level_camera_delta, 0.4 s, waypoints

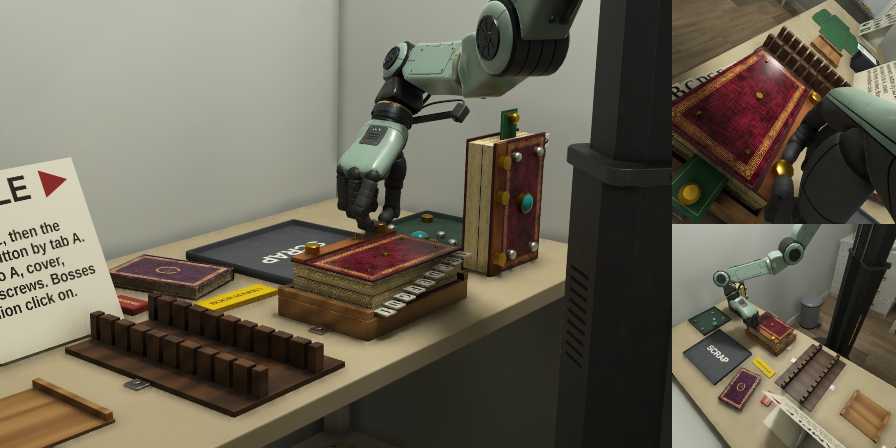R 68 444 1644, 1 100 0, -56 1 -83, 6, tips 22 37 128, 24 72 130, 8 52 85, -14 48 75. Base. Camera 535, 0 26 97, 100 -1 0

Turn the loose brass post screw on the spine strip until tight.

R502501501500576500494t501507497i501493497m500500495r500501496 B500500500
